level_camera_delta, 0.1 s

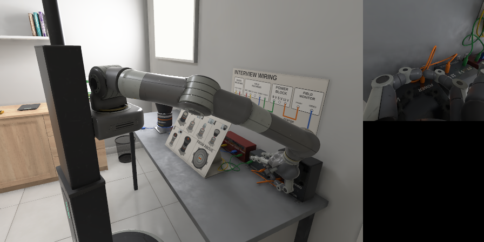R 405 538 759, -2 89 46, -36 -44 83, 1, tips 0 -15 158, 30 127 155, 0 9 159, -30 126 155. Base. Camera 579, 0 33 94, 100 -1 0

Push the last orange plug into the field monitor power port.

R510499504500500499499t500503498i500500500m500495498r500500500 B500500500
